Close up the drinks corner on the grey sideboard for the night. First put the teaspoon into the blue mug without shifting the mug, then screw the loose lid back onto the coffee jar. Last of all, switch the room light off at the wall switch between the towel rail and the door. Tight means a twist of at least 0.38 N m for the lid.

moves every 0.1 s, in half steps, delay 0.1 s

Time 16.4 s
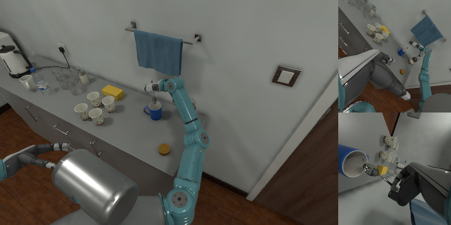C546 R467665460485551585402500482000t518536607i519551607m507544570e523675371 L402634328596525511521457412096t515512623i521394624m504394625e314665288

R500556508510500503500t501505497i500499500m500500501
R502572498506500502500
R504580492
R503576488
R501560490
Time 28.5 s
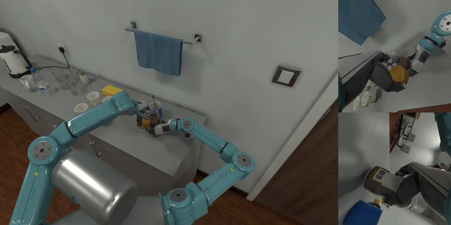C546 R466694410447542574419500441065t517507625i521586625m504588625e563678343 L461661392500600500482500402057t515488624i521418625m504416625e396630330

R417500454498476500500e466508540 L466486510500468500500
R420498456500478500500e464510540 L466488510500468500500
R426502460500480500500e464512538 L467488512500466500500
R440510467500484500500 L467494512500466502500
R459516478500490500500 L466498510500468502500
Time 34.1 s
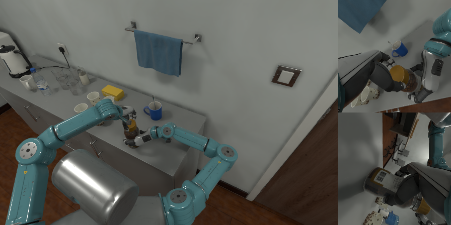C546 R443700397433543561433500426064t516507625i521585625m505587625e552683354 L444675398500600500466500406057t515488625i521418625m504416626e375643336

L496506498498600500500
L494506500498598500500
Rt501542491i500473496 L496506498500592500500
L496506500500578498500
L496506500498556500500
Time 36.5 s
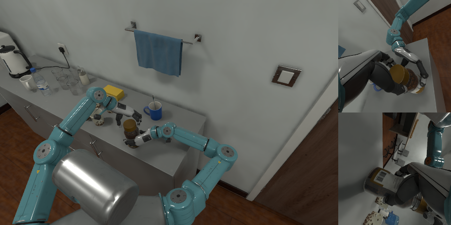C546 R443700397433543561433500426064t515507625i521585625m505587625e552683354 L442676398500600500403500476076t515498624i521407625m504407625e379649339

L502500500500410500500
L502500498500404498500e465448476
L502500498500402498500
L502500500500402498500
L504500502500402498500
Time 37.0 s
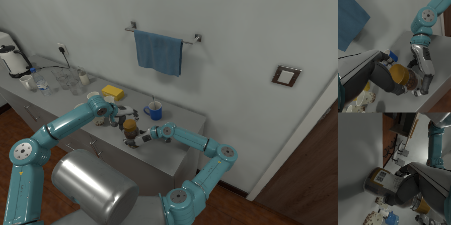C546 R443700397433543561433500426064t515507625i521585625m505587625e552683354 L442676398500600500444500417072t515497624i521410626m504409626e372640334

L502498504500400500500e562484499
L502498502500402500500t500497500i500502500m500503500
L502500502500416500500t500492500i500508500m500508500e572510506
L500500500500436500500t500488500i500512500m500512500
L500502500500464500500t500489500i500512500m500512500
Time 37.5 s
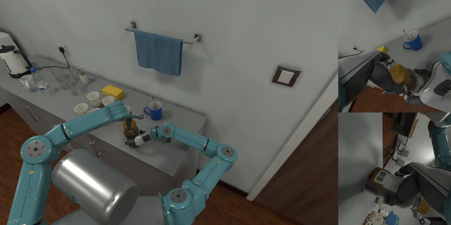C546 R443700397433543561433500426064t515507625i521585625m505587625e552683354 L443676398500600500530500405062t515492624i521415626m504415626e390635334

L500502500500486500500t501494500i499503500m500502499
L502502498t502478498i499511499m501506498
Lt504462492i499521496m501511497
Lt504459490i499526495m501514497
Lt504459489i499528494m500517496
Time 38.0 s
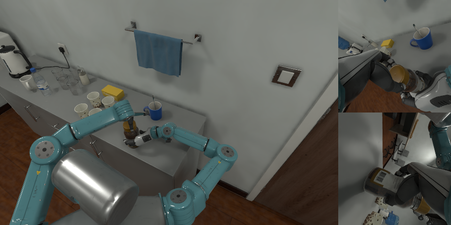C546 R443700397433543561433500426064t515507625i521585625m505587625e552683354 L443676398501600500540500408057t515489624i522417626m504416625e392635334

hold
Li498528494
Rt503542491m499484498
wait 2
L500502500498542500500
L500502498498584500500
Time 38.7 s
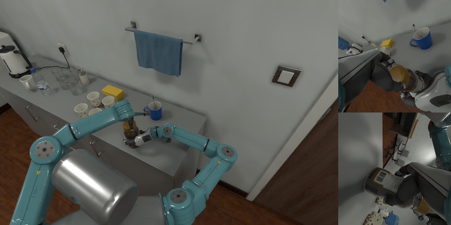C546 R443700397433543561433500426064t515507625i521585625m504587625e552683353 L443676398501600500538500407057t515489624i521417625m503416625e389636334

L496502498500602500500
L498502496500604500500
L500502498500604498500
L498502498500606498500
L498502500500606498500
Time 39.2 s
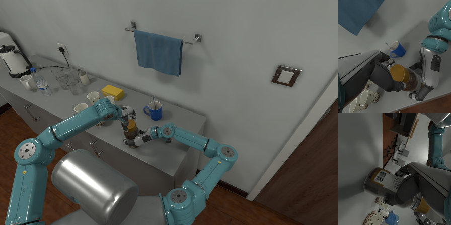C546 R443700397433543561432500426064t515507625i521585625m504587625e552683353 L443676398500600499450499413057t517489625i521417625m503417625e372647337

L498502500500602500500e521538513
L498502500500592500500e542510508
L498502500500582500500e562488505
L498502500502568500500t501459489m502516497e572480502
L500500500502540500500
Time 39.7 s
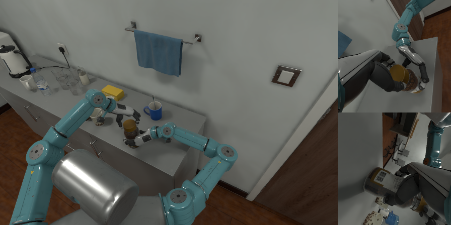C546 R443700397433543561432500426064t515507625i521585625m504587625e552683354 L442676398500600499404500472057t517489625i521417625m503417625e380650339

L500500500
hold
hold
Lt500463491i499525495m501515497
Lt500483498i500512499m500507499
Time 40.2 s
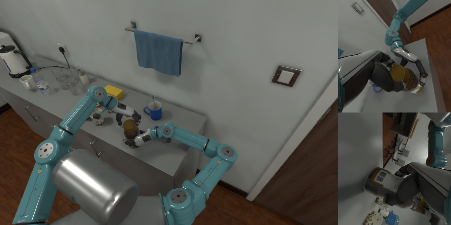C546 R443700397433543561432500426064t515507625i521585625m504587625e552683354 L442676398500600500401500489057t516489625i521417625m504417625e387648339

L500500500500498498500t501500500i500499500m500500501
Lt501501500m500499500e492494498
Lt500501500i500498500m500498500
Lt500501500i500498500m500498499
Lt500503500i500496500m500496500
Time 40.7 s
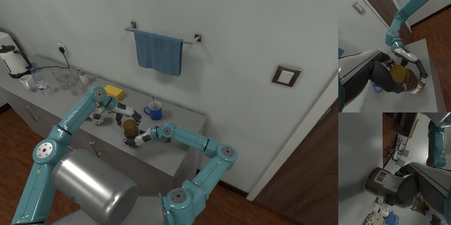C546 R443700397433543561433500426064t515507625i521585625m504587625e552683354 L442676398500600500401500489063t516492624i522415626m503414626e386647339

L500502500500494500500t500509500i500492500m501493500
L500500500500472500500t500506500i500495500m501495500
L500500502500448500500t500502500i499499500m501499500
L500498500500426500500m500502500
L502500500500410500500t499498500
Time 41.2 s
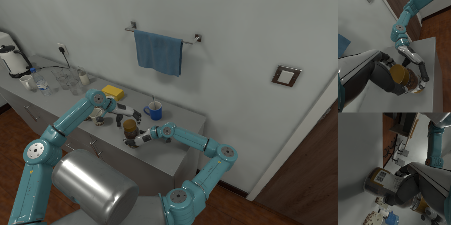C546 R443700397433543561433500426064t515507625i521585625m504587625e552683354 L442676398500600500410500456074t516498625i521409626m504409626e375645337

L502500498500402500500i500501500e478430467
L504500500500402498500
L502498500500402498500
L502500502500402500500e547466485
L502500502500402500500e561502509
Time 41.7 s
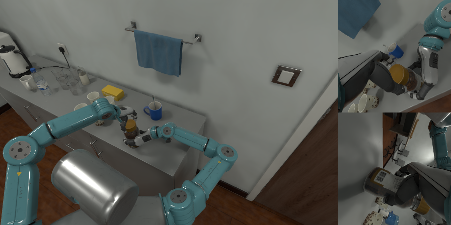C546 R443700397433543561433500426064t515507625i521585625m504587625e552683354 L443676398500600499476499403072t515497625i521410626m504410626e378629330

L502500502500404500500t500498500i500502500m500503500e563530521
L500500502500416500500t500493500i500507500m500508500e563534519
L500500500500434500500t500489500i500511500m500512500
L500500500500462500500t500489500i500511500m500512500
L502500498t501500500i500499500m500501500
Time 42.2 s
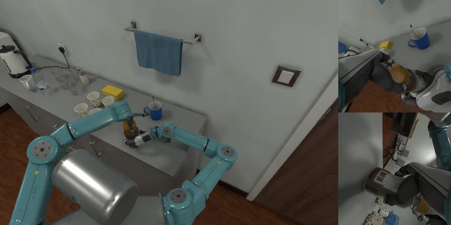C546 R443700397433543561433500426064t515507625i521585625m504587625e552683354 L443676399501600500540500408059t515492625i521417626m504417626e392634333

Lt502485499i500507499m500504498
Lt503469495i499517497m500509497
Lt503459490i499526495m500515496
hold
Lt503459489i499528494m501518496
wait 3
L500500500500526500500
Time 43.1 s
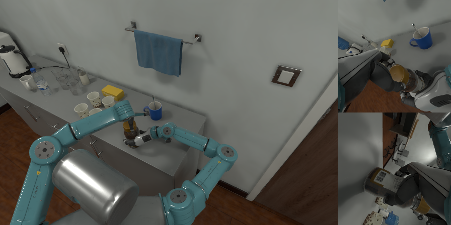C546 R443700397433543561433500426064t515507625i521585625m504587625e552683354 L443676398500600500540500408057t515489625i521417625m504416625e393634333

L500500498500556500500
L498500498500570500500
L498500498500570500500
L500500500500564500500
L498500500500556498500
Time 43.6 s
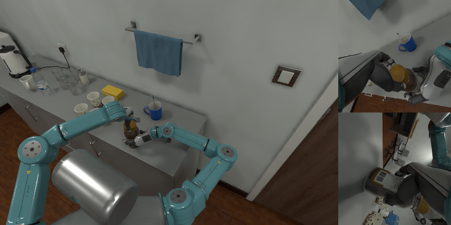C546 R443700397433543561432500426064t515507625i521585625m504587625e552683354 L443676398500600500491500400057t516489625i521417625m504417625e378638335

L500500498500554498500
L498500498500554500500
L500500500500554500500
L500500500500554500500e490522507
L500500498500556500500
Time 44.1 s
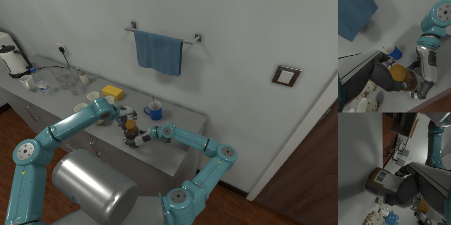C546 R443700397434543561432500427064t515507625i521585625m504587626e552683353 L443676398500600500446500416056t520489625i521417625m503418625e372645336

L500500498500554498500t496460489
L500500498500542498500t493460489m502516497
R500500500500500500500 L500500500500500500500
Lt490459489
hold
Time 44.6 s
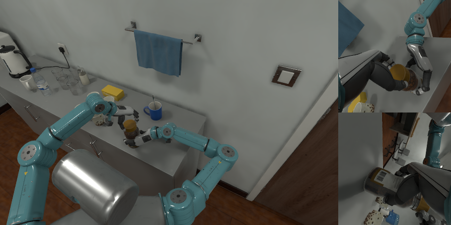C546 R443700397435542563431500428064t515507625i521586625m504587626e553683353 L443676398500600500428500431056t520489625i520417625m503418626e372648337

hold
hold
Lt496461490i500527495m502516496
Lt496481498i500513499m501508499
Lt499500500i500499500m500500501
Lt500501500m500499500
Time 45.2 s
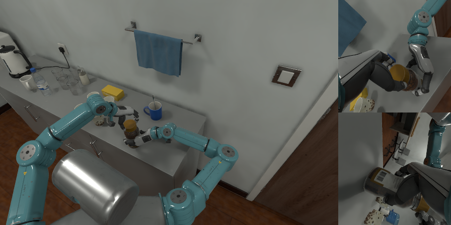C546 R443700397435542563431500428064t515507625i521586625m504587626e553683353 L443676398500600500429500430057t519490625i520417625m503417626e372648337

Lt499501500i500499500m500498500
Lt499501500i500499500m500498500
Lt499503500i500497500m500497500
Lt498509499i500491500m501492499
Lt497511499i501487500m501489499
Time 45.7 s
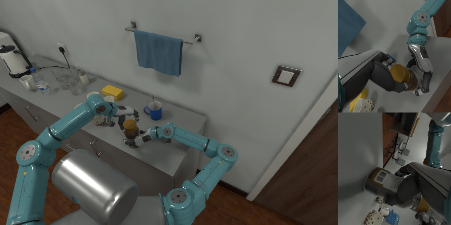C546 R443700397434542562431500427064t515507625i521585625m504587626e553683353 L443676398500600500428500431063t519492625i520414625m503414626e372648337

Lt497507500i501492500m501493500
Li500499500m500498500
Lt498500500i500503500
Lt499499500
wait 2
L500488500
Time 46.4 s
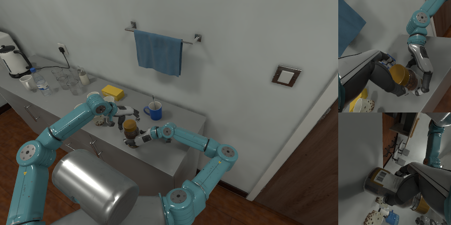C546 R443700397434542562432500427064t515507625i521585625m504587626e553683353 L443676398500600500428500431081t516501624i521406625m504405625e372648337

L500470500
L496452496502498500500
L487442491504494498500
L471446482508484496500
L452460471514476493500e426470468
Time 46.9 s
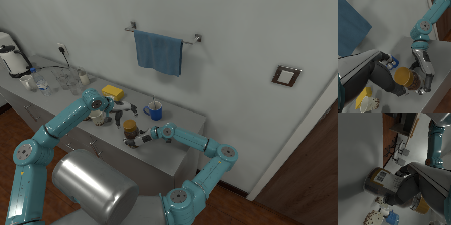C546 R443700397434542562432500427064t515507625i521585625m504587626e553683353 L441666397501600501430502429081t516501624i521406625m504405625e372644336

R504490502 L440472463516470491500
R510474505 L434478458517468489500
R533468518502508500500 L436478457517466489500
R560476531500516500500 L436478457518466491500
R580486540500520500500 L438478457516468491500
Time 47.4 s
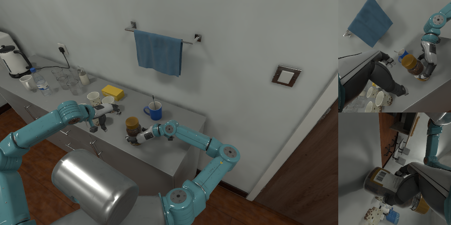C546 R450695401437543565428500431064t516507625i522585625m504587626e556681350 L423658387507598520456522413081t516501624i521406625m504405625e347638323

R589492547500522500500 L440480459516468491500
R591494549500524500500 L448482467514472491500e455490454
R591494549500526500500e534478460 L459484474512478493500e468490464
R591494549502526500500t500542490i499472495m501484497 L475490483506486498500
R591494549502526500500 L489496491
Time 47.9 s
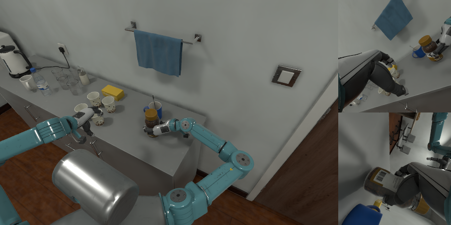C546 R474694414453543577415500448064t516507625i522585625m505587626e565676340 L411654379508594534478535409081t516501624i521406625m504405625e336636313

R593498547500526500500
R591498549500524500500
R591498547500524500500
R591498547500526500500
R591500547500526500500 L500500500
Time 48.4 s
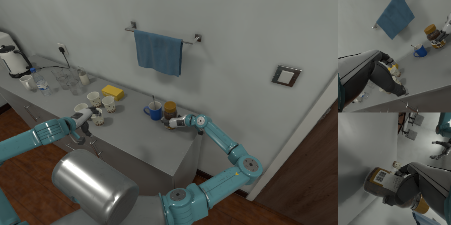C546 R499694427471543586405500468064t516507625i522585625m506587626e569673333 L411654379507594533479534408081t516501624i521406625m504405625e336636313

R589498549502524500500
R580502544502522500500
R568506536500518500500
R545516524500512500500
R525524513
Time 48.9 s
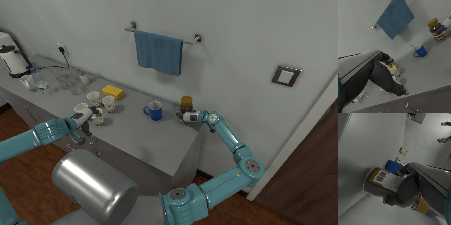C546 R518696438486542589401500484064t515507624i522585625m506587626e569674333 L411654379507594533479534408081t516501624i521406625m504405625e337636313

R510522503
R504512500500502498500
R500504498
Rt502542490
hold
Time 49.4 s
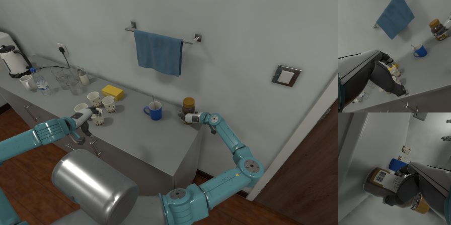C546 R519700439487542590401500486064t515507624i521585625m506587625e569674333 L411654379507594533479534408081t516501624i521406625m504405625e337636313

hold
R502504496500500500500t502530495i499481498m499489498
R504504494500502500500t500509500i500494500m500497500 L502498498502498498500
R504504494t500499500i500501500m500501500
Rt500499500i501501500m501502500
Rt500499500i501502500m501502500
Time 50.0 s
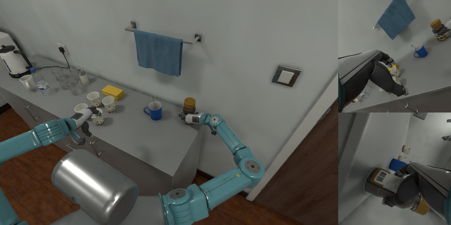C546 R520700438488542590401500487069t515504624i521587625m505588626e570674332 L411654379508594534480535409081t516501624i521406625m504405625e336636312

Rt500499500i500502500m500502500
Rt500494500i500506500m500506500 L500500500
R500498496t500491500i500511500m499511500
R503490482t500491500i500511500m499512500
R506482466t500495500i500505500m499506500
R507474450m499501500
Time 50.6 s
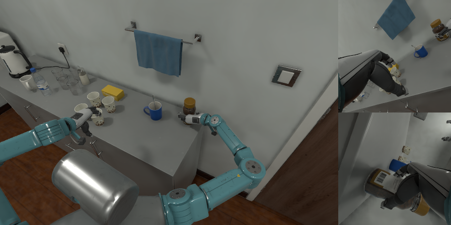C546 R520699435488542590401500487091t515494624i522600625m505601626e572671328 L411654379508594534480535409081t516501624i521406625m504405625e336636312

R509470441500500502500m499498500
R515464445500502506500t500501500e517464445
R524456455499506510500e515472441
R538446466499512520500e513484441
R549438473499518526500t500503500i500497500m500498500e511498443
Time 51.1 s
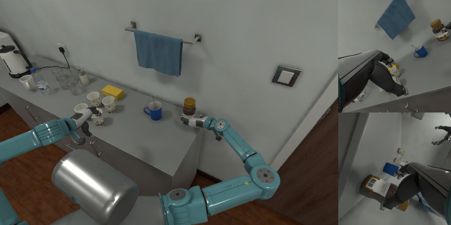C546 R524691423489542590401496489090t515494624i521599625m504600626e575663316 L411654379508594534480535409081t516501624i521406625m504405625e336636313

R555432481500520530500t500505500i500495500m500496500e509510447
R555432485498520532500t500505500i500495500m500496500e506514460
R557432485498522532500t500505500i500495500m500496500e504516464
R559434485498522532500t500505500i500495500m500496500e504524462
R561434483500522532500t500505500i500495500m500496500e502524466
